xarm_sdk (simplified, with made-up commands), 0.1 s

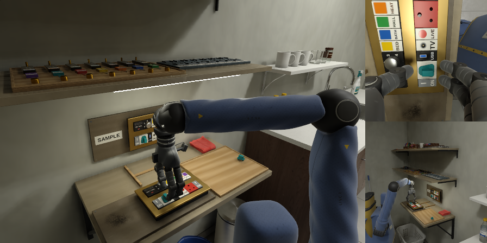R 418 165 88, -5 -2 -100, -92 -38 5, 47, tips 0 -35 177, 15 35 178, -15 35 178. Base. Camera -209 233 602, 91 -17 -38, -17 -98 2
arm.set_servo_cartesian([417.5, 165.0, 87.8, 177.1, -0.3, -67.7])
arm.set_gripper_position(265)
arm.move_thumb(0.0, -35.3, 176.6)
arm.move_index(15.2, 34.5, 178.1)
arm.move_middle(-15.2, 35.0, 177.9)
base.move(0.0, 0.0, 0.0)

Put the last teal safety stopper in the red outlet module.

arm.set_servo_cartesian([438.6, 133.9, 87.3, 177.0, -0.2, -79.9])
arm.set_gripper_position(278)
arm.move_thumb(0.0, -36.5, 176.5)
arm.move_index(15.2, 36.0, 178.0)
arm.move_middle(-15.2, 35.3, 178.0)
base.move(-0.1, 0.1, 0.0)
